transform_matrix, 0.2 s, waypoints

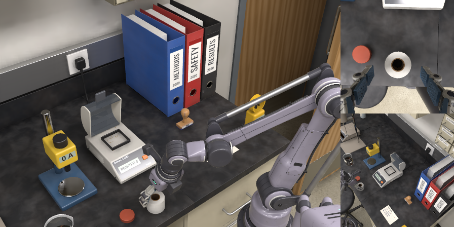R 318 -3 977, 25 -24 -94, -71 -71 0, 84. Camera 189 781 1881, 9 -79 -61, -99 -12 0
matrix: 0.664 -0.706 0.247 0.318 -0.663 -0.709 -0.242 -0.003 0.346 -0.003 -0.938 0.977; gripper: 0.084

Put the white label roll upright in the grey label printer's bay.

matrix: 0.673 -0.698 0.245 0.328 -0.657 -0.716 -0.235 -0.013 0.339 -0.003 -0.941 0.948
